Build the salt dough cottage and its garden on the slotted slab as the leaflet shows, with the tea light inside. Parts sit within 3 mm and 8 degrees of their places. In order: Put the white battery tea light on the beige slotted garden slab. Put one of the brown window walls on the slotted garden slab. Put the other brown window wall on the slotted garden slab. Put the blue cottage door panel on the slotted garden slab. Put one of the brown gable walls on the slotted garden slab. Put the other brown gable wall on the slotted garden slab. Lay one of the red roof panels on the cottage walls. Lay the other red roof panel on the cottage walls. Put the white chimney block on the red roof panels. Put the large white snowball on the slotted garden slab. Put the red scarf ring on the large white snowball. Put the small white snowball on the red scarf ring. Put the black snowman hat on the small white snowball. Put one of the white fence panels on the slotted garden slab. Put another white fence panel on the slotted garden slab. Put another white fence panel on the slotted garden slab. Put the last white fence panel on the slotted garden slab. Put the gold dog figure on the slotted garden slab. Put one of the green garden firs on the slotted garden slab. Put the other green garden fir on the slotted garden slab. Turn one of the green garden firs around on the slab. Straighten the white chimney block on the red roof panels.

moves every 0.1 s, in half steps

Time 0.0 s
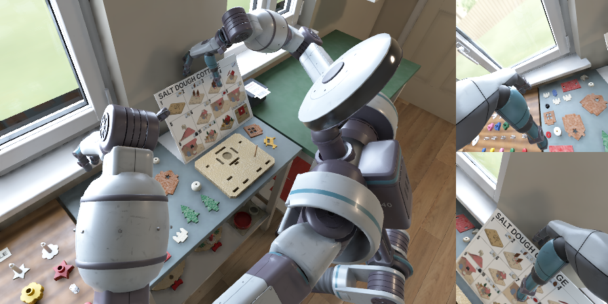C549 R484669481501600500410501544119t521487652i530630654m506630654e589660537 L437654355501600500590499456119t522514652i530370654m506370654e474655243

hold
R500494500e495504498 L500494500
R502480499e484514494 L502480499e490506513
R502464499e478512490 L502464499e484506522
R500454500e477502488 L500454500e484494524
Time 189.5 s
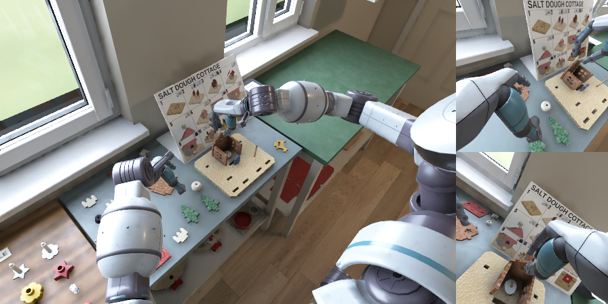C549 R504701444491599507424488564021t521537653i530578655m506579655e634680463 L469712391556582504547472416057t523480639i531359649m509446593e469674253

L487506519482480525500
L487508516483478527500
L489508515485476526500
L490510516488476526500
L490512516491476526500
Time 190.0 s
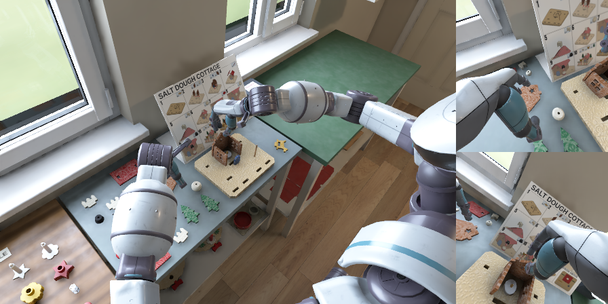C549 R504701444491599507424488564021t521537653i530578655m506579655e634681463 L465715395536593501569474432057t523480639i531359649m509446593e467672261

L489514515491474526500e495498531
L489514515492474525500
L490516513495474525500
L492516512498474525500
L492518512499472527500
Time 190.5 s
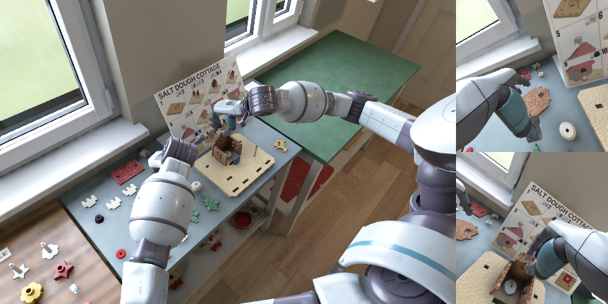C549 R504701444491599507424488564021t521537653i530578655m506579655e634681463 L461719399514599502587489452057t523480639i531359649m509446593e467673268

L490520513499472524500
L493524514499474524500
L495530512501478523500
L496534511500480518500e507520530
L497534505499488511500
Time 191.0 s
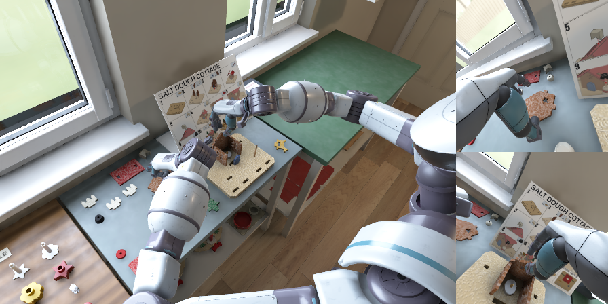C549 R504701444491599507424488564021t521537653i530578655m506579655e634681463 L458725402493600504596508472057t523480639i531359649m509446593e469679277

L498528501
L500520497
L500508500
hold
hold
hold
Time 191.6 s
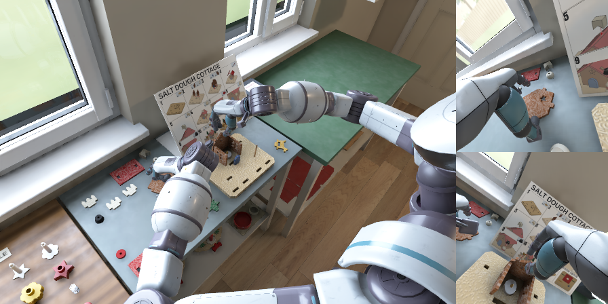C549 R504701444491599507424488564021t521537653i530578655m506579655e634681463 L458729403491600503596510474057t523480639i531359649m509446593e469681278

hold
hold
Li499504502
hold
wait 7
L497504500
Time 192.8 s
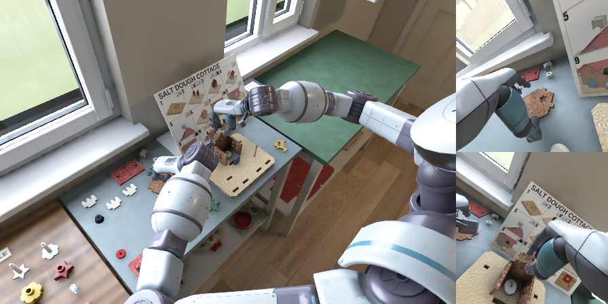C549 R504701444491599507424488564021t521537653i530578655m506579655e634681463 L458729403491600503596510474055t523480639i530363651m509446593e469681278

L497510500500500503500
L494518500500502503500
L497524500
L496524498
L500522500
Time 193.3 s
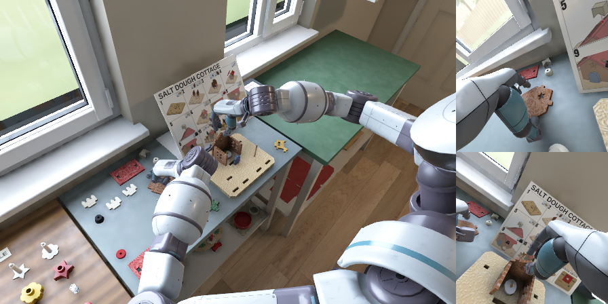C549 R504701444491599507424488564021t521537653i530578655m506579655e634681463 L457733402490599503596511473055t523480639i530363651m509446593e470682277

L500514500
L500510500
hold
hold
L500506500498500501500
hold
